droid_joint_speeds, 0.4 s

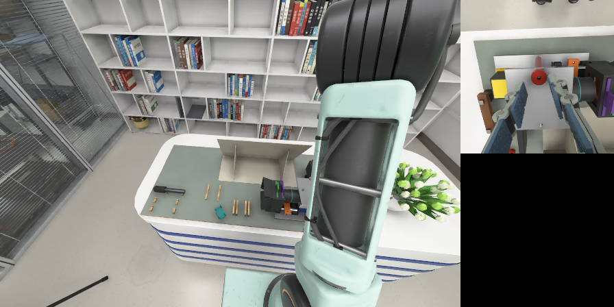R joints -15 26 -47 126 31 39 114, 381 -162 207, 2 -1 -100, -23 97 -1, 36. Torso joints 385. Base. Camera 0 144 788, 69 7 -72, 11 -99 0

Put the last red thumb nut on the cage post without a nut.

[0.37, 0.23, 0.38, -0.58, -0.07, 0.15, -0.87, 0.72, 0.000, 0.000, 0.000, 0.000]
